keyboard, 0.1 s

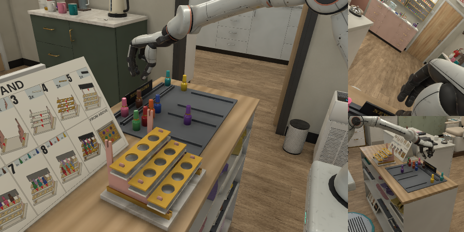R -118 369 990, -20 97 12, -81 -23 54, 16, tips 21 48 177, 34 85 178, 9 85 178, -14 57 94, -30 56 85. Base. Camera 509, 2 49 87, 100 -4 0

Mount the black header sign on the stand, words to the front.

> f1 w8 q2
